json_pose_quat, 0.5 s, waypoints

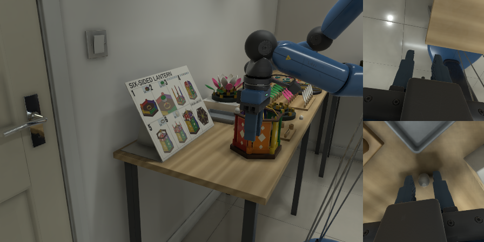R 558 -293 19, -1 0 -100, 87 -50 0, 31. L 337 369 191, 1 0 -100, 0 -100 0, 31. Base. Camera 126 1092 489, 48 -81 -34, -86 -51 0
{"right": {"position": [0.558, -0.293, 0.019], "rotation": [0.000, -0.865, -0.501, 0.003], "gripper": 0.031}, "left": {"position": [0.337, 0.369, 0.191], "rotation": [0.001, -1.000, 0.002, -0.003], "gripper": 0.031}, "base": [0.000, 0.000, 0.000]}

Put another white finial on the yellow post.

{"right": {"position": [0.559, -0.292, 0.016], "rotation": [0.000, -0.867, -0.498, 0.002], "gripper": 0.000}}
